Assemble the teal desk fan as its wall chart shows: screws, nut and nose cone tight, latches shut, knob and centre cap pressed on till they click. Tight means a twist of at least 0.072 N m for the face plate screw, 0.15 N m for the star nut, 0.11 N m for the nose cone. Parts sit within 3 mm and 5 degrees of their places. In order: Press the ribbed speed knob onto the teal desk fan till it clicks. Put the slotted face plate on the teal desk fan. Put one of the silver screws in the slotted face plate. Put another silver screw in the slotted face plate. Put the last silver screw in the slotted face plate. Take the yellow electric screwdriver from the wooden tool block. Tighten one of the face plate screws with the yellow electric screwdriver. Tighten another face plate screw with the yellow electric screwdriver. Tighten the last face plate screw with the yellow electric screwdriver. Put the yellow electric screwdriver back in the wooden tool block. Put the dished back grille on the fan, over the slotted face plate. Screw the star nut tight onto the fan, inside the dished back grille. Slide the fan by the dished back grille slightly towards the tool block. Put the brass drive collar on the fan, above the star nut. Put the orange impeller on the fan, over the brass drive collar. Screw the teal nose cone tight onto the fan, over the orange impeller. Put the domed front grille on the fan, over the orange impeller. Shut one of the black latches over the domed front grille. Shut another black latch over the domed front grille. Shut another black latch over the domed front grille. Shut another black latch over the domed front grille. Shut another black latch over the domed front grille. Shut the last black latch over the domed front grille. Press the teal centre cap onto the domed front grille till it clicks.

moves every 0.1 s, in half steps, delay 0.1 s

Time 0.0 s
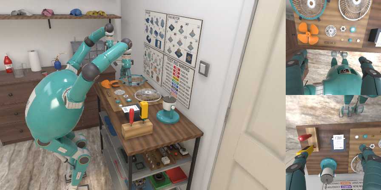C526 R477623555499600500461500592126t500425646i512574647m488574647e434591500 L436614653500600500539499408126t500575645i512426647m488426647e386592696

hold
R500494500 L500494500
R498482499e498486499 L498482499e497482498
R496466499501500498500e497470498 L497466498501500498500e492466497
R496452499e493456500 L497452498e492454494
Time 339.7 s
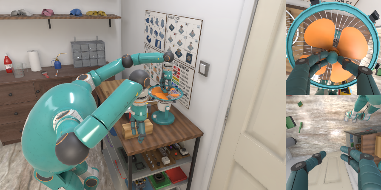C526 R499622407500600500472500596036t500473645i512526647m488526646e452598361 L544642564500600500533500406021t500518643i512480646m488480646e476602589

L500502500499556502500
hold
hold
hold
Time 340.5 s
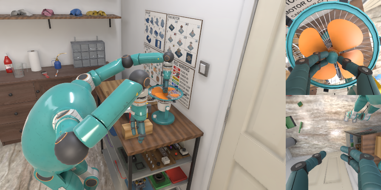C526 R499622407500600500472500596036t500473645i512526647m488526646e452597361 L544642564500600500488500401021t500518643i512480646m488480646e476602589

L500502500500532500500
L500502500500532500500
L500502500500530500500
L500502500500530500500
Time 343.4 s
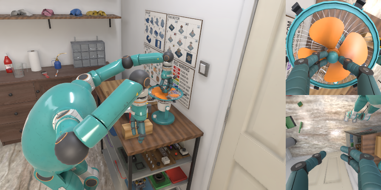C526 R499622407500600500472500596036t500473645i512526647m488526646e452597361 L543641565500600500424500435027t500521644i512477646m488477646e476603590

L500466500t500506501
L500464500t500505501
L501474498t500504501i500498500m500498500
hold
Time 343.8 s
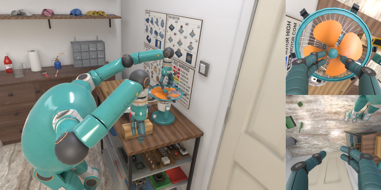C526 R499621407500600500472500596036t500473645i512526647m488526646e452597361 L543635564501600500424500435037t500527645i512473646m488473646e476600588

hold
hold
L495480513499498502500t500505500i500495500m500495500
L486464531499494502500t500514500i500487500m500487500e486468503
L473472558499478502500t500521500i500479500m500479500
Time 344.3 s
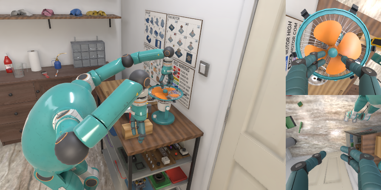C526 R500622407500600500472500596036t500473645i512526647m488526646e452597361 L543632566500600499425499434043t500531645i512470646m488470646e475597588

L464496583497462503500t500526500i500474500m500475500
L459514596496454505500t500525500i500472500m500475500
L458520598497452503500t500518501i500479500m500480500
L459520596495452502500t500511500m500487499
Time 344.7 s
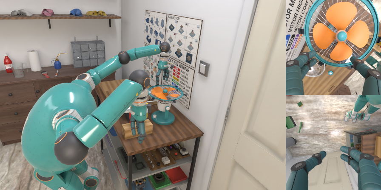C526 R499622407500600500472500596036t500473645i512526647m488526646e452597361 L535631584498600497446496416102t500560646i512440647m488442647e465598600

L457522597495452502500t500507500m500494500
L457524595495452502500
L460530594495454502500t500502500m500499500
L460534594495454502500
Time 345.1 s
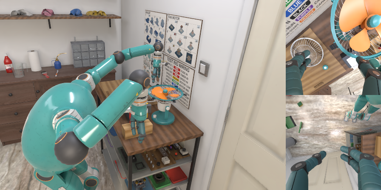C526 R499622407500600500472500596036t500473645i512526647m488526646e452597361 L526636604498600492479492403119t500569646i512433647m488433647e455602610

L459540591496452500500
L460548588496452500500
L461552586494452498500e450514530
L463554584494452498500e454512525
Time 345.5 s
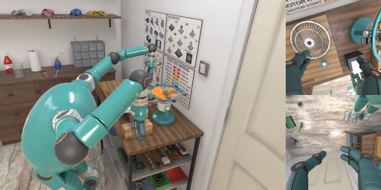C526 R499622407500600500472500596036t500473645i512526647m488526646e452597361 L518646623501599488514488402119t500569646i512433647m488433647e444605618

L462552584494452498500
L462554584496452499500
L462556584497454497500
L463558580497454497500
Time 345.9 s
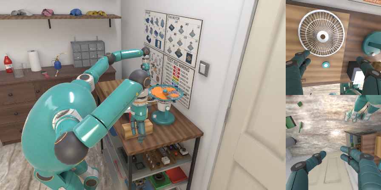C526 R499622407500600500472500596036t500473645i512526647m488526646e452597361 L510657641507599485547483414119t500569646i512433647m488433647e436609622

L466562573495454496500
L474566556498458495500
L480568542500464496500
L490564522499476497500
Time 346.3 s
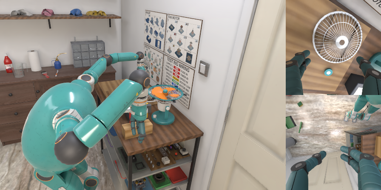C526 R499622407500600500472500596036t500473645i512526647m488526646e452597361 L504671655515598486572479434119t500569646i512433647m488432647e431613624

L495554509499486497500
L499530502
hold
L500500500
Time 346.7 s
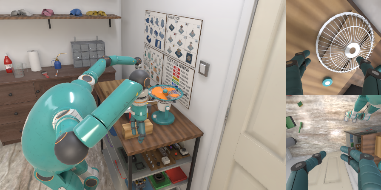C526 R499622407500600500472500596036t500473645i512526647m488526646e452597361 L503680657518597487578478441119t500569646i512433647m488432647e430614625

hold
L501502498500498500500
L502512494500486500500
L503524493500476500500
L502534494500478500500
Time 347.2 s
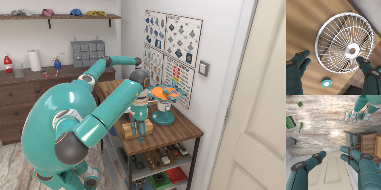C526 R499622407500600500472500596036t500473645i512526647m488526646e452597361 L503682657519597488581478446119t500569646i512433647m488432647e429614625

L501540496500484500500
L501540498500490500500
L501532498
L500520500
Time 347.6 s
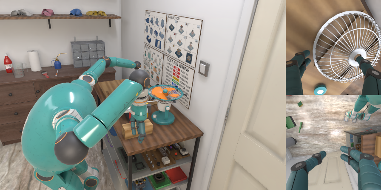C526 R499622407500600500472500596036t500473645i512526647m488526646e452597361 L504690656520598490587478455119t500569646i512433647m488432647e429616625

hold
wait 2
Lt500495500i500505500m500505500
hold
Lm500505500
